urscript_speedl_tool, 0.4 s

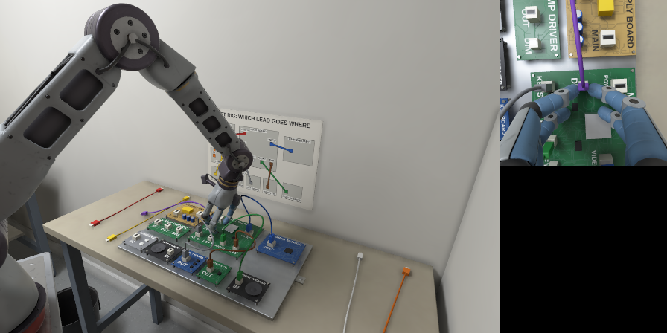R -94 483 771, -25 95 16, 50 -1 87, 10, tips 18 -13 145, 18 14 146, -18 28 147, -18 -28 146. Base. Camera 531, 1 35 94, 100 -3 0

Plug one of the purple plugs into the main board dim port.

speedl(in_tool([0.036, -0.005, -0.183, -0.12, -0.01, 0.16]), a=5)
rq_move(231)
set_thumb([0.000, -0.011, 0.002])
set_index([0.000, 0.013, 0.001])
set_middle([0.000, -0.003, 0.000])
set_ring([0.000, 0.007, 0.000])
set_base([0.000, 0.000, 0.000])
